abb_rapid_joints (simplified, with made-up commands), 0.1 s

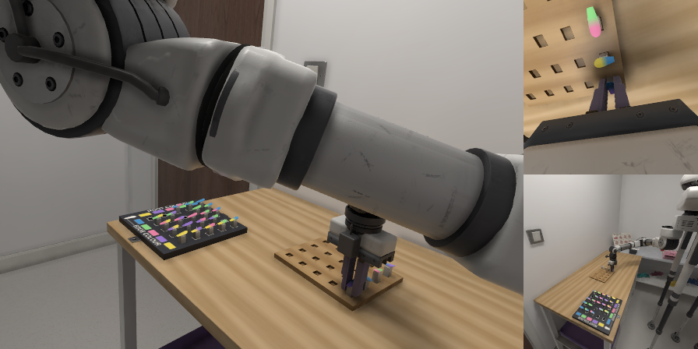R joints 59 76 -102 115 -108 85 60, 665 9 30, 0 0 -100, -3 -100 0, 12. Torso joints 688. Base. Camera 163 -272 382, 64 72 -27, 76 -64 9
MoveAbsJ [58.6,76.4,-102.3,115.1,-107.7,85.0,60.2], v10, fine, tool0;
g_MoveTo 11.7;
Set_torso [687.6];
Set_base [0.0,0.0,0.0];

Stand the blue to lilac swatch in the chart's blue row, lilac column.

MoveAbsJ [58.7,76.9,-101.5,115.6,-106.8,85.5,60.4], v40, fine, tool0;
g_MoveTo 8.7;
Set_base [-0.1,-0.2,0.0];
